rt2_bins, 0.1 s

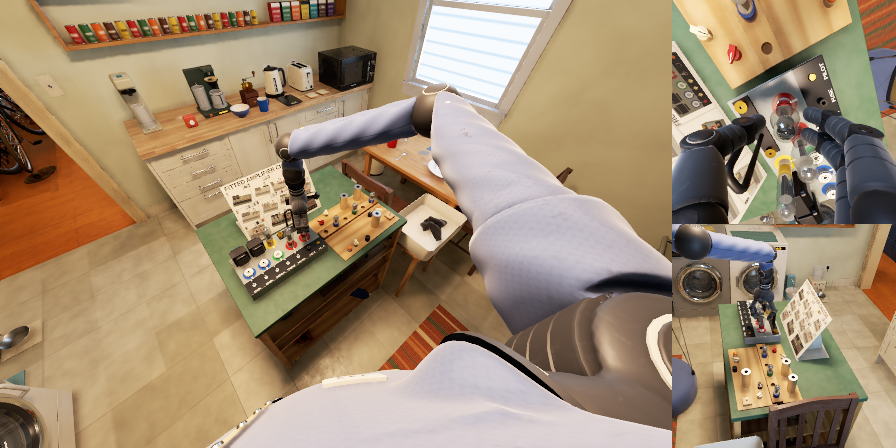R 804 -64 997, -2 0 -100, -99 11 2, 47, tips 0 -36 176, 15 34 178, -15 34 178. Base. Head -17 49. Camera 150 -12 1736, 62 -20 -76, -29 -96 1

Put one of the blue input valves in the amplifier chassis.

0 128 128 135 128 128 128 175 128 128 128 128 128 128 128 128 128 128 128 128 128 128
